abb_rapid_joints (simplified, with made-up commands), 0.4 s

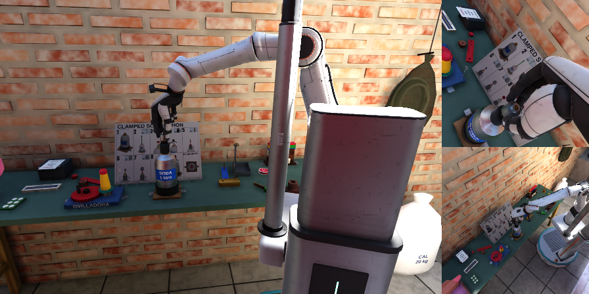R joints -81 13 93 -36 49 26, 205 637 280, 0 0 -100, 58 81 0, 27, tips 21 41 178, 34 90 179, 9 90 179, -14 57 94, -30 55 84. Torso joints 471. Base. Camera -720 150 586, 91 24 -33, 25 -97 1
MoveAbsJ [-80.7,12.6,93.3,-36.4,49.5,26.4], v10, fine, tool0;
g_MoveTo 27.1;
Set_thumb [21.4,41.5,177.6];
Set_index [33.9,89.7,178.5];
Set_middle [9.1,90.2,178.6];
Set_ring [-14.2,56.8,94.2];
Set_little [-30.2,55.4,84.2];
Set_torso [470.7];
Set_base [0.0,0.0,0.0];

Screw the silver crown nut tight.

MoveAbsJ [-83.1,14.4,91.1,-45.7,57.0,39.5], v100, fine, tool0;
g_MoveTo 8.3;
Set_thumb [25.4,76.7,163.2];
Set_index [31.3,73.8,172.4];
Set_middle [8.4,74.4,170.8];
Set_ring [-14.1,57.1,87.6];
Set_little [-29.3,56.6,79.5];
